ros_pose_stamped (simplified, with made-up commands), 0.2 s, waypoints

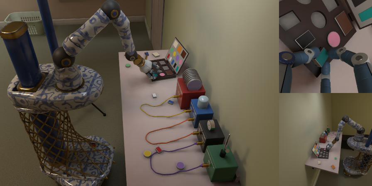R 519 311 40, 58 33 -75, 68 -70 23, 20, tips 0 -21 146, 12 7 145, -17 10 146. Base. Camera 573 -1028 1002, -9 76 -65, 99 12 0
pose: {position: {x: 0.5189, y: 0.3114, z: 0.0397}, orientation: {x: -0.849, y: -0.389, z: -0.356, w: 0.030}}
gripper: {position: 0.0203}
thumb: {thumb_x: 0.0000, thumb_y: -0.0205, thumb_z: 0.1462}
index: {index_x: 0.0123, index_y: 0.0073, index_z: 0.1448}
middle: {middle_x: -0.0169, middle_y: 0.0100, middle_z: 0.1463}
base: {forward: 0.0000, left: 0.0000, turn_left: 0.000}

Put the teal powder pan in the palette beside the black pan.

pose: {position: {x: 0.5201, y: 0.3108, z: 0.0386}, orientation: {x: -0.848, y: -0.390, z: -0.357, w: 0.028}}
gripper: {position: 0.0055}
thumb: {thumb_x: 0.0000, thumb_y: -0.0185, thumb_z: 0.1455}
index: {index_x: 0.0118, index_y: 0.0071, index_z: 0.1446}
middle: {middle_x: -0.0146, middle_y: 0.0074, middle_z: 0.1452}
